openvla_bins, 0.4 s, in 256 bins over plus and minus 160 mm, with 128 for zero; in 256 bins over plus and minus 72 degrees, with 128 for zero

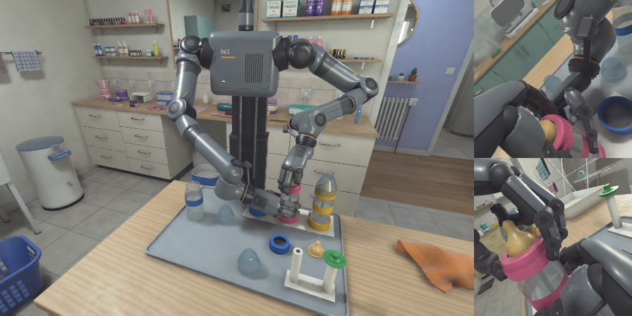R 176 152 768, 76 18 63, 54 37 -76, 54, tips 18 12 124, 27 82 124, 6 83 124, -14 42 57. L 173 88 741, 1 90 44, 57 -37 74, 52, tips 18 -12 124, 26 -79 124, 6 -83 124, -13 -40 60. Camera 550, 0 -90 -44

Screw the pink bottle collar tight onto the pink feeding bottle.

128 128 128 128 128 128 105 128 128 128 128 128 128 128 128 128 128 128 128 128 129 129 128 170 148 100 128 128 128 128 128 128 128 128 128 128 128 127
